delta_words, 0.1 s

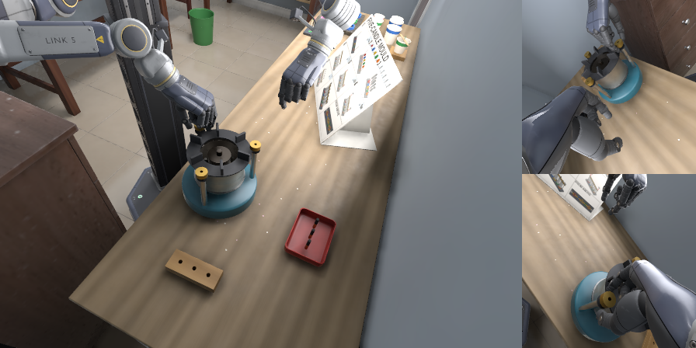R -107 481 536, -2 100 -1, 100 2 -2, 18, tips 15 24 124, 15 70 125, 6 43 68, -10 41 59, -22 40 54. L 124 458 636, 0 100 0, 66 0 75, 21, tips 15 -22 125, 15 -72 125, 7 -43 74, -10 -40 66, -21 -39 60. Base. Camera 649, 8 77 63, 100 -10 0

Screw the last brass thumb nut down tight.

R right 2 up 1 near 1 ccw 17 tipright 1 open 1t500499501i500500500m500500504r500500504l501499503 L right 1t500500500i500500500m500500500r500500500l500500500 B500500500
